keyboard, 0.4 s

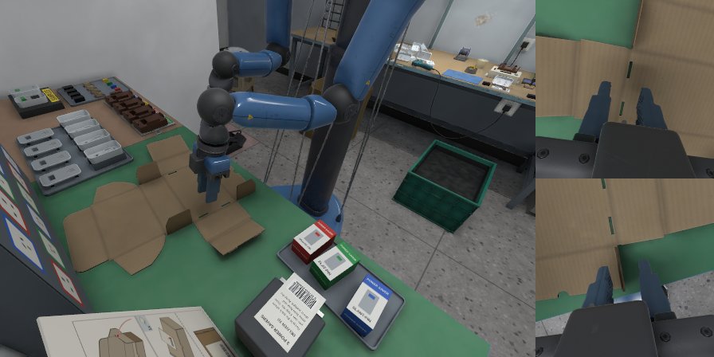R -174 451 695, -30 93 -23, -62 0 79, 32. L -125 452 432, -16 98 -13, -62 0 78, 32. Base. Camera 542, 4 67 74, 100 -6 0

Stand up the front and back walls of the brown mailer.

R> d13 f1 w1 k7 j9 L> a79 f4 s53 i2 l3
